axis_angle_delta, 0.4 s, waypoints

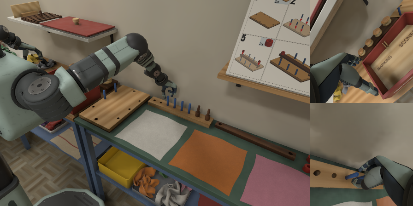R 648 -264 85, 0 0 -100, 86 -51 0, 15, tips 13 20 104, 13 59 106, 5 36 62, -8 34 55. L 361 422 208, 0 0 -100, -100 0 0, 81, tips 13 10 103, 18 -89 104, 3 -89 105, -11 -90 102. Base. Camera -165 -699 694, 69 44 -58, 55 -84 2

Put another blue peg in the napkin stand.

right position: -0.1 0.0 -1.3; rotation: -0.14 -0.12 -0.98 0.2; gripper: 1.6; thumb: 0.0 0.0 0.0; index: 0.0 0.0 0.0; middle: 0.0 0.1 -0.1; ring: 0.0 0.0 0.0
left position: 0.0 0.0 0.0
